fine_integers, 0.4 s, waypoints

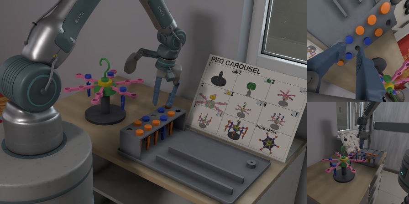R 531 -142 160, -6 14 -99, -37 92 16, 33. Base. Camera -744 -703 835, 82 37 -44, 43 -90 3
53142,-14179,15971,5870,-30455,-2373,3266,0,0,0

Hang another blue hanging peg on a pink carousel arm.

52258,-15867,13473,5331,-30569,-2195,3266,3,-6,-1
